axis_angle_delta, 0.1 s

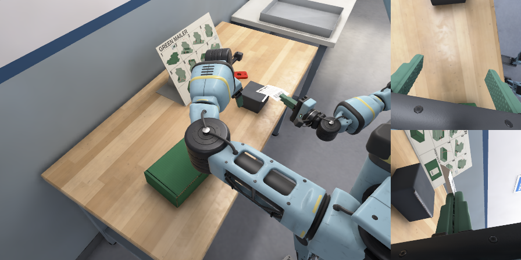R 490 -196 163, 100 1 3, -3 -1 100, 0. L 575 18 225, 6 -41 -91, -100 0 -7, 90. Base. Camera 91 543 834, 53 -40 -75, -60 -80 0

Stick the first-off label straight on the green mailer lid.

right position: 0.0 0.1 0.0; rotation: -1.00 0.07 -0.04 0.1; gripper: 0.0
left position: 0.0 0.2 0.0; rotation: -0.97 0.06 0.23 0.1
base: 0.2 1.2 0.8
